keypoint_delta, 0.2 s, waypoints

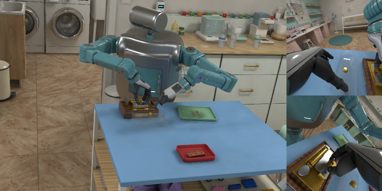R 63 795 1800, -1 100 0, 93 1 37, 18, tips 14 29 124, 25 60 125, 7 63 125. L 156 742 1671, -41 86 30, 60 0 80, 68, tips 15 9 124, 15 -103 125, 6 -44 74. Base. Camera 1680, 4 39 92, 100 -9 0

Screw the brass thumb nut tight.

R500499498514501517489500486t503527490i497487496m499487495 L500500500t500499500i500500500m500500500 B500500500
